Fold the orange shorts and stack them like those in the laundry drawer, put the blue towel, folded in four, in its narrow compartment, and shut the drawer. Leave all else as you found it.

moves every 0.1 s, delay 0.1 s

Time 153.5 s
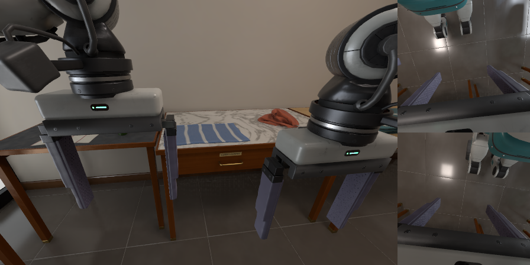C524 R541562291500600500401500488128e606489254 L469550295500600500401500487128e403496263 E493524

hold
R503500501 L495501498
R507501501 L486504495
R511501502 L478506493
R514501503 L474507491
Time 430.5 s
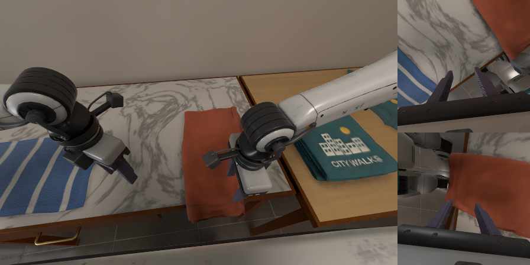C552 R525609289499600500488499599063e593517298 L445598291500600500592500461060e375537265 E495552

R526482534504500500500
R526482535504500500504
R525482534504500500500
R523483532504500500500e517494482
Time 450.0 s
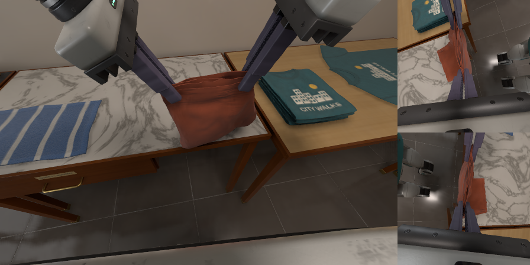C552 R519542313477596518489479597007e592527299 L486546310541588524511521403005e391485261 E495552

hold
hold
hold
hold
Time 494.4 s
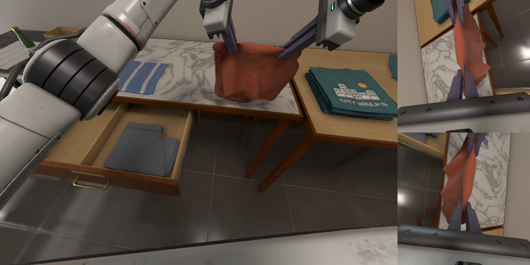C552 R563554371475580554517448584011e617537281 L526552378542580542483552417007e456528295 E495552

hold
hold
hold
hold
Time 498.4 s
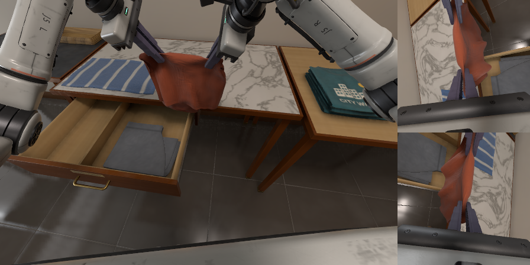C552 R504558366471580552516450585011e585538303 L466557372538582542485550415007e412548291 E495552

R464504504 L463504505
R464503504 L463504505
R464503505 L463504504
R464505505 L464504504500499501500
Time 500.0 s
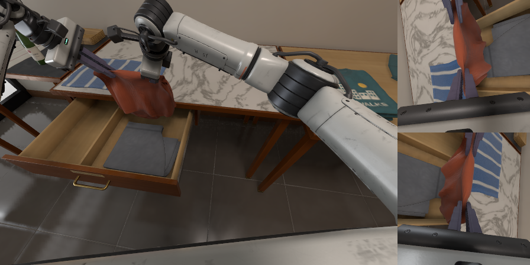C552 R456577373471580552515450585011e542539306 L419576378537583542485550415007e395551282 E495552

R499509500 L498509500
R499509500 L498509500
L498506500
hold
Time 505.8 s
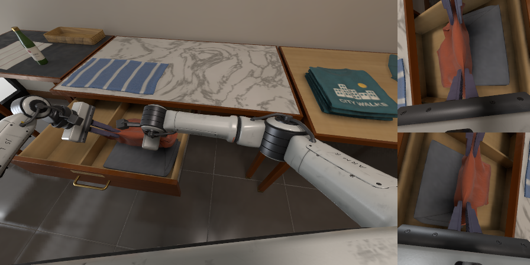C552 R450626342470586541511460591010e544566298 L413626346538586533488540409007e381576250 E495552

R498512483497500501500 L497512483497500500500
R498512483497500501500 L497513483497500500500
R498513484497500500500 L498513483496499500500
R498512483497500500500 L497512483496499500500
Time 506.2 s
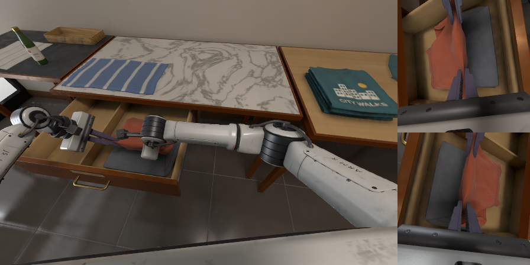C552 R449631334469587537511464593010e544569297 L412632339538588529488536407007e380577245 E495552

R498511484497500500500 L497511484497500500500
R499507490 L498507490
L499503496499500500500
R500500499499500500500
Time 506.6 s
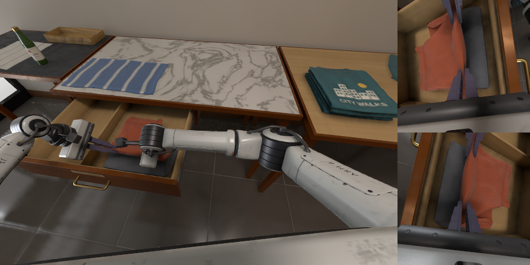C552 R448635329469588535511467594010e543572295 L411635334538589527489533406007e378577241 E495552

R500500500
L500499500
hold
hold
R501503495499500500500 L500503495499500500500
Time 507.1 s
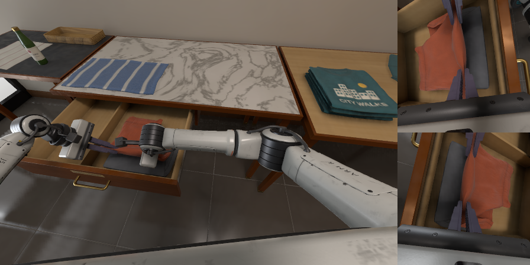C552 R448635329469589534511468594010e543572295 L411635333538589526489533406007e378577241 E495552

R502507490498500500500 L501506490498500500500
R502509487498501500500 L501508488497500501500
R502509488497501500500 L501508489497500501500
R501508491 L501507491497501500500
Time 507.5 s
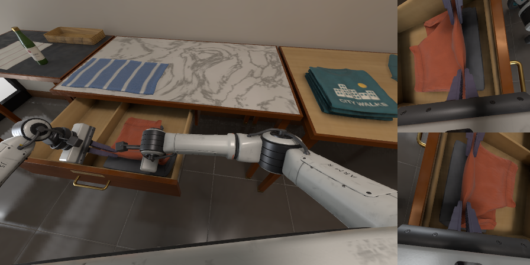C552 R448638325469589532512470595010e544573294 L411638330537590524488530405007e378577239 E495552

R500506493497500500500 L500507493497501500500
R500506494497501500500 L500507495
R500506494497501500500 L500506495497500501500
R500506494498500500500 L500506494
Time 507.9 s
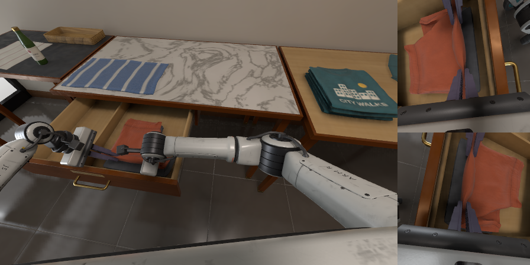C552 R449641322469591529512473596010e544575293 L411641327537590521488527405007e378578238 E495552

R500506495498500500500 L500506495497500500500
R501504497
hold
R500501499499500500500
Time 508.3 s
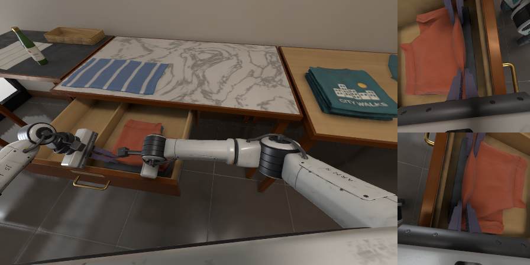C552 R449643321469591528513475596010e544576293 L411643326537591518488524404007e378578239 E495552

hold
R500500499499500500510 L500502498499501500504
R500500499498500500500 L499502497
R500500498497500500512 L499502497497500501515
R500499498497501500500 L499502496496500501500
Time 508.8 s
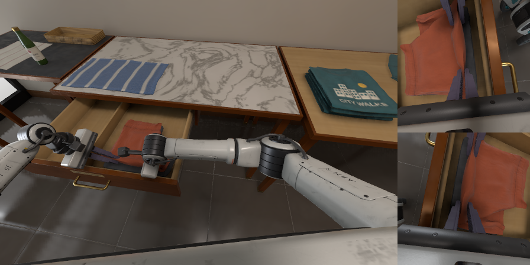C552 R448643320469591526512477597022e544576293 L411643325537591518487524404007e378578239 E495552

R500498498497501500500 L500501497497500501500
R499498497496500501500 L500499496496500501500
R499499495495500501500 L500499495495500501500
R500500495494500501500 L499499495494500500500
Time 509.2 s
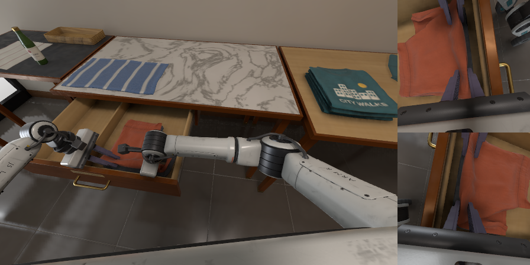C552 R448643319468592521513482598022e544576293 L411643323536593512487518403022e378577240 E495552

R499498494495500501500 L499498495494500500500
R499491496496500500500 L500491496
R500484498498500500503 L500484498498500501500
R500480499499500500500 L500480500
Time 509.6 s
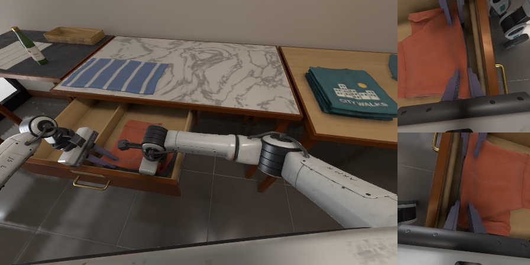C552 R448640317468594515513489598022e544575293 L411640322535593506487511402022e378577243 E495552

R501479500499500500504 L500479500499500500504e498496503
R502475501500500500500 L498474501500500499500e497495501
R503470502502500500500 L497470502502501499506
R503468501503500500500 L497468503503501500500
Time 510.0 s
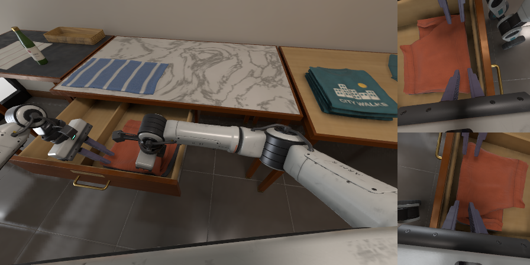C552 R449630317467593515513489598026e545572295 L410630322535593506487511402022e377574244 E495552

R504468501503500499504 L497468503503500500508
R504468502503500499500 L497468503503500499500
R505468503503500499503 L496468503503500499500
R508468504504500499500e503489506 L494468506504500499500
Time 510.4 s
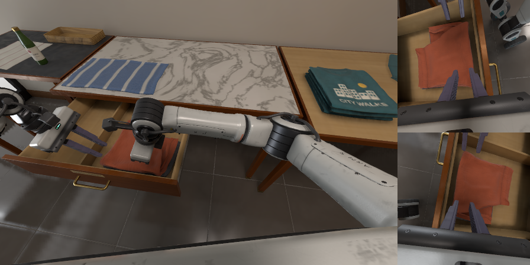C552 R450615318468593520513484598033e546566299 L409616323536593510486516402030e374569243 E495552

R511469505505500499500 L491469507505500499505
R512469505505500499500 L490469508505500499500
R512469505506500499505 L490468509506500499500
R512470506506501499500 L489468509506500499500
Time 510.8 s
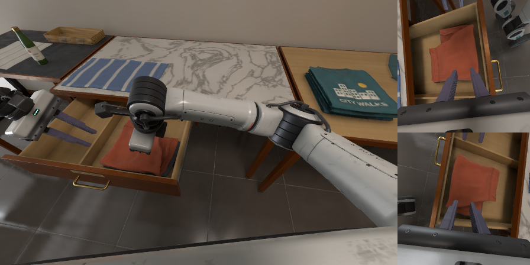C552 R455601320469591526513477596038e548560302 L405602326537591517487523404035e372565244 E495552

R512469506505501499500 L489469509506501500505
R512468505505500499500 L490469509505501500500e499493505
R512471505505500499500 L491471508505500499500e500494506
R507483503503500499500 L494483505
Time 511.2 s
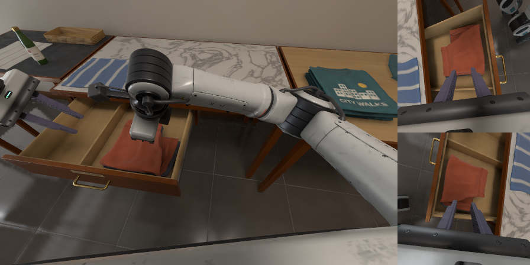C552 R460588322470589534513468594038e551553305 L401588330538589525486532406040e370560245 E495552

R502494501501500500503 L498494502
hold
hold
hold
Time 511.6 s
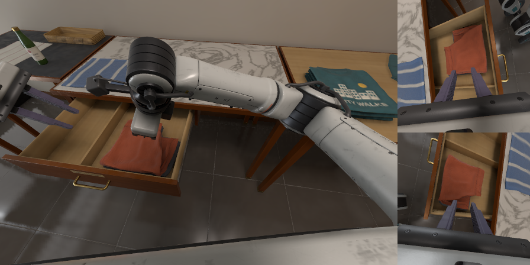C552 R462585323470588536513467593039e552551305 L400585331538589526486533407040e370560247 E495552

hold
hold
B500500502
B500500507
B500500515
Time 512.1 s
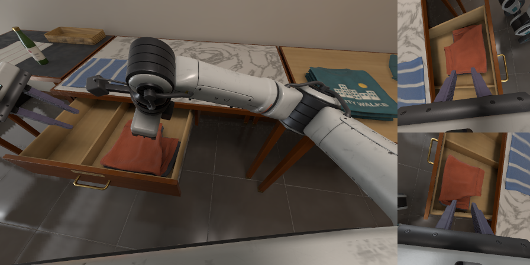C552 R462585323470589536513467593041e552551305 L400585331538589526486533407040e370560247 E495552

B500500523
R499500500 L499500500 B500500531
B500500538
L499500499 B500500545
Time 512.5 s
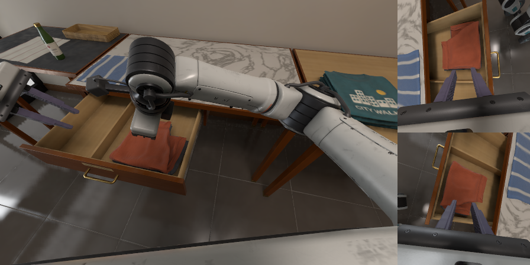C552 R461585323470589536513467593041e553551304 L399585331538589526486533407040e371560248 E495552

B500500551
B500500558
R499500500 B500500563
B500500568
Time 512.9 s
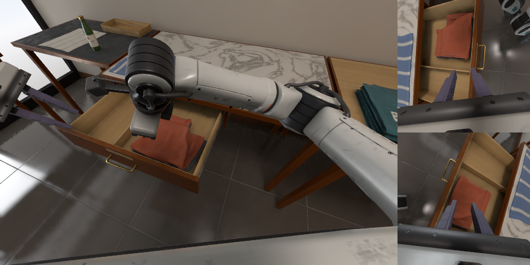C552 R461585323470589536513467593041e554551304 L399585331538589526486533407040e371560249 E495552

B500500572
R500500499 L499500499 B500500576
B500500579
B500500581
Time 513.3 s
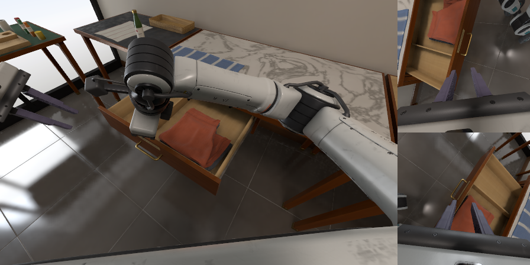C552 R461585322471589536513467593041e554551304 L399585331538589526487533407040e371560250 E495552

B500500582
B500500583
B500500583
B500500582
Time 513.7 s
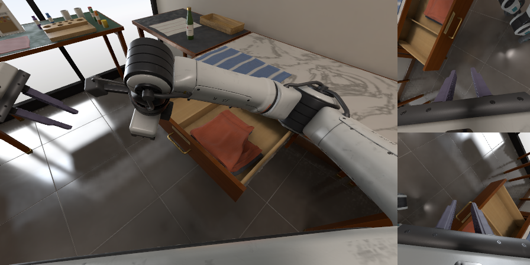C552 R461585322471589536513467593041e554551303 L399585331538589526487533407040e371559250 E495552

B500500580
B500500578
B500500575
B500500570
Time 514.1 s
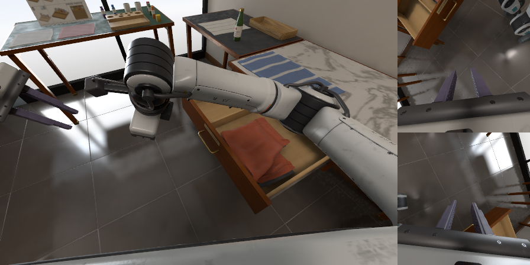C552 R461585322471589536513467593041e554551304 L399585331538588526487533407040e371559250 E495552

B500500566
B500500561
B500500555
L501500501 B500500549
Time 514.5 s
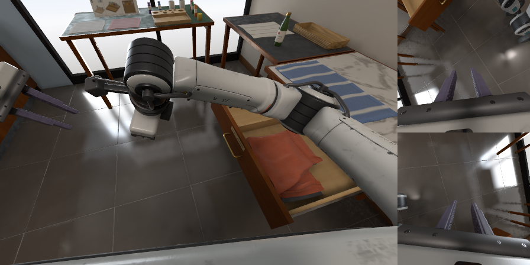C552 R461585322471589536513467593041e553551304 L399585331539588526487533407040e371559249 E495552

B500500542
R501500501 B500500535
B500500527
B500500520
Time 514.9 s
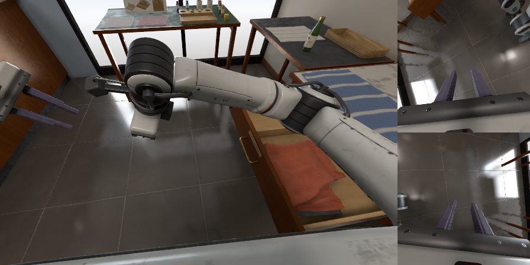C552 R461585323471589536513467593041e553551305 L399585331538589526487533407040e371560248 E495552

L501500500 B500500512
R501500500 L501500501 B501500505
B507500500
B518500499
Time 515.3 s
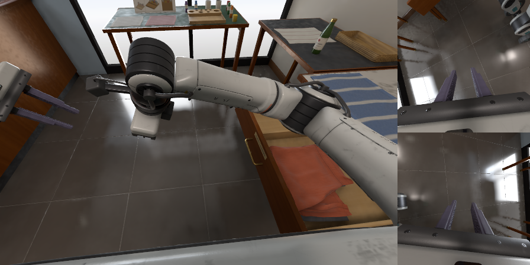C552 R462585323470589536513466593041e552551305 L400585331538589526486533407040e370560246 E495552

B531500500
L500502502500500500500 B542500501
B552500501
B558500500
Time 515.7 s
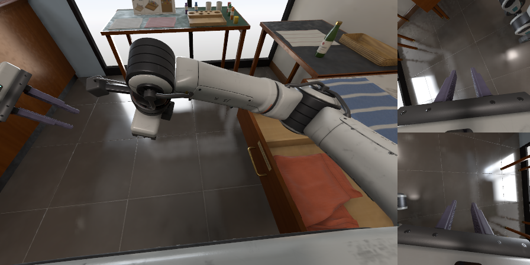C552 R462585323470588536513466593041e552551303 L400585331538589526486534407040e370560244 E495552

B562500500
B564500500
B564500501
L500500500 B561500500
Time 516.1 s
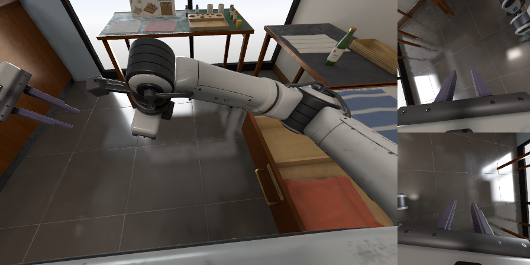C552 R462585323470589536513467593041e552551302 L400585331538589526486534407040e370560243 E495552

B555500500
B548500500
B538500501
B527500500
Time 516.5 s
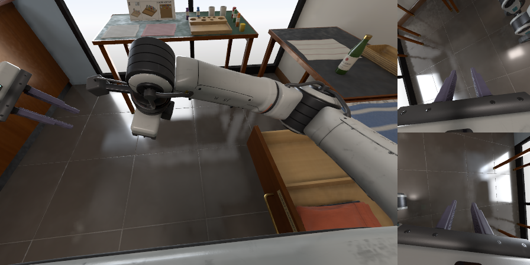C553 R462585323470589536513467593041e552551303 L400586331538589526486533407040e370560244 E495552

B514500500
B504500499
B501500495
B502500488
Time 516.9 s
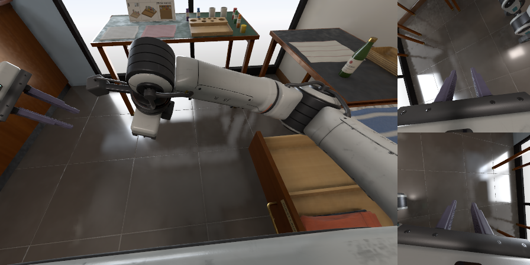C552 R462585323470589536513467593041e552551305 L400585331538589526486533407040e370560246 E495552

B505500480
B508500473
L501500500 B510500467
R501500501 B511500461
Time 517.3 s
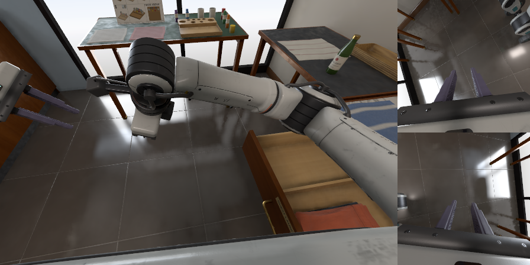C552 R462585323470589536513467593041e551551305 L400585331538589526486534407040e370560244 E495552

L501500501 B512499455
B513499450
B514499444
B516499439
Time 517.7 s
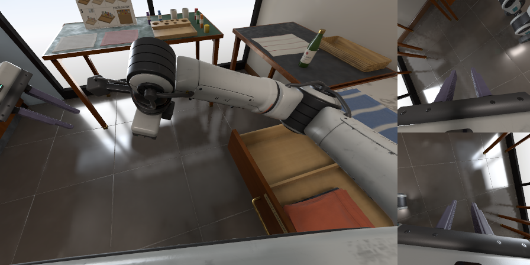C552 R462585323470589536513467593041e550551306 L400585331538589526486533407040e370560243 E495552

B517499434
B518499430
R501500500 B519499426
L501500500 B520499424
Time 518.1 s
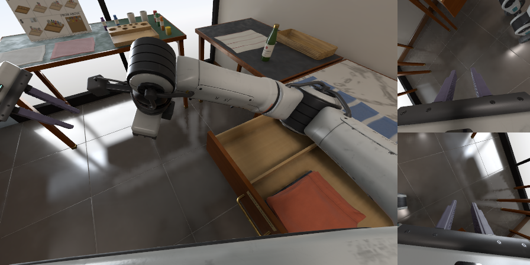C552 R462585323470589536513467593041e550551306 L400585331538589526486533407040e370560242 E495552

L501500501 B520498421
B521498419
B521498417
B522499416
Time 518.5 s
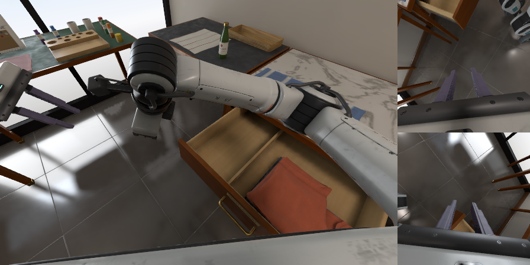C552 R462585323470589536513467593041e549551306 L400585331538589526486533407040e370560242 E495552

B522499415
B522498416
B521498417
B521498418
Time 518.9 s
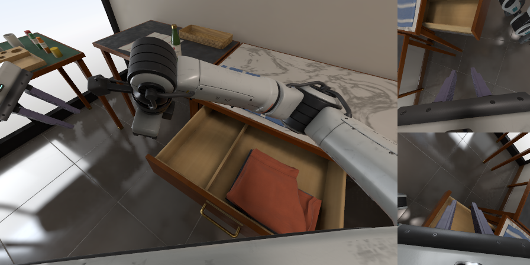C552 R462585323470589536513467593041e550551306 L400586331538589526486533407040e370560242 E495552

B520499420
B520499422
B519499425
B519498429
